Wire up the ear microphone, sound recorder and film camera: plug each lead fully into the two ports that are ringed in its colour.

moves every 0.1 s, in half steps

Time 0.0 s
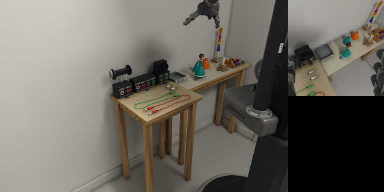C528 R581560590495568573600500506152t500408676i530590678m500590678r470590678e640493460

hold
Ri500503499r500503499
Ri500513494r500513494
Ri500520490r500520490
Ri500528483r500528483
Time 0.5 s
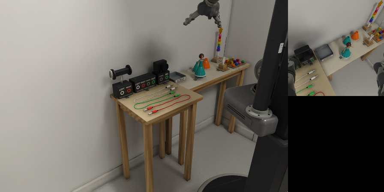C528 R581560590495568573600500506152t500408676i530601673m500590678r470601673e640493460

Ri500522485r500522485
Ri500512491r500512491
Ri500506495r500506495
Ri500503497r500503497
Rt500501500m500499500
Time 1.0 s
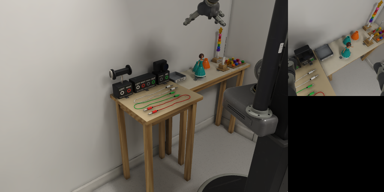C528 R581560590495568573600500506152t500407676i530623659m500590678r470623659e640493460

R500496500t500509500m500491500
R500490500t500512500m500488500
R500490500t500511499m500489499
Rt500509499m500490499
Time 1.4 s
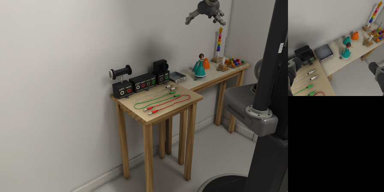C528 R581558590495568573600500506137t500418676i530621660m500578678r470621660e640493460

Rt500508500m500489500
Rt500507500m500488500
Rt500507500m500488500
Rt500507500m500488500
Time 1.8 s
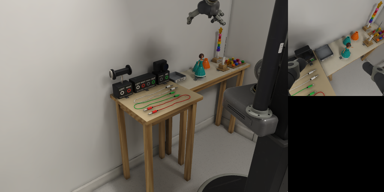C528 R581558590495568573600500506114t500427676i530621660m500564678r470621660e640493460

R500492500t500507500m500488500e500492500
R500476500t500508499m500488500e500476500
R500460500t500509500m500488498e500462500
R500452500t500509500m500488493e502458498
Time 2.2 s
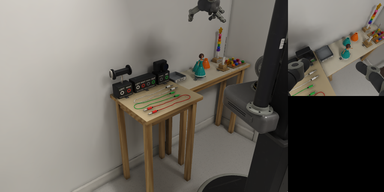C528 R581553590495568573600500506091t500435676i530621660m500550678r470621660e640488460

R500450500t500510500m500488487e502460498
R502456500t500510500m500487485e502460500
R502468500t500510500m500489489e500458502
Rt500509498m500490494e498472502
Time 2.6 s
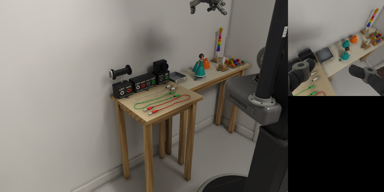C528 R581544590495568573600500506064t500446676i530621660m500533662r470621660e640479460

Rt500511491m500491498
Rt500512487m500494500
Rt500512484m500495500
Rt500511489
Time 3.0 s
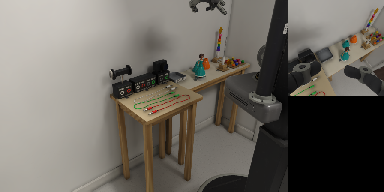C528 R581544590495568573600500506040t500461664i530621660m500525660r470621660e640478460

Rt500509494
Rt500507498
R498500500t500506500
R496504500498500500500t500505501
